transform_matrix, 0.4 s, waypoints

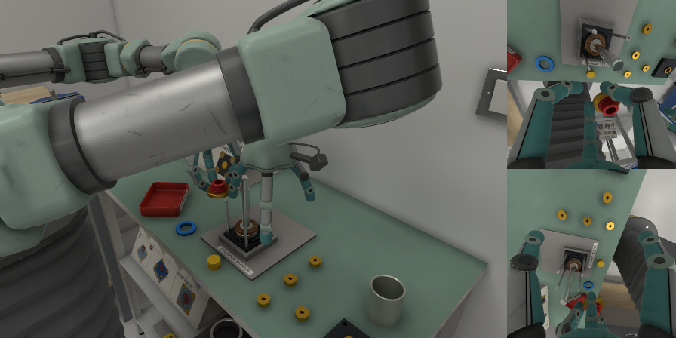R 468 -203 178, -1 -1 -100, -93 35 0, 142, tips 0 -83 147, 71 41 147, -71 41 147. L 462 -63 174, -9 -20 -98, 59 -80 11, 31, tips 0 23 146, 20 -11 146, -19 -15 146. Base. Camera 81 -571 566, 60 63 -50, 71 -70 -3
right matrix: -0.355 -0.935 -0.006 0.468 -0.935 0.355 -0.011 -0.203 0.012 0.002 -1.000 0.178; gripper: 0.142; thumb: 0.000 -0.083 0.147; index: 0.071 0.041 0.147; middle: -0.071 0.041 0.147
left matrix: 0.801 0.592 -0.090 0.462 0.569 -0.799 -0.197 -0.063 -0.188 0.107 -0.976 0.174; gripper: 0.031; thumb: 0.000 0.023 0.146; index: 0.020 -0.011 0.146; middle: -0.019 -0.015 0.146
base: 0.000 0.000 0.000

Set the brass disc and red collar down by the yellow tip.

right matrix: -0.177 -0.984 -0.004 0.473 -0.984 0.177 -0.011 -0.198 0.012 0.002 -1.000 0.141; thumb: 0.000 -0.082 0.147; middle: -0.076 0.044 0.144
left matrix: 0.677 0.734 -0.049 0.442 0.710 -0.670 -0.215 -0.061 -0.191 0.111 -0.975 0.137; gripper: 0.030; index: 0.020 -0.012 0.146; middle: -0.020 -0.012 0.146
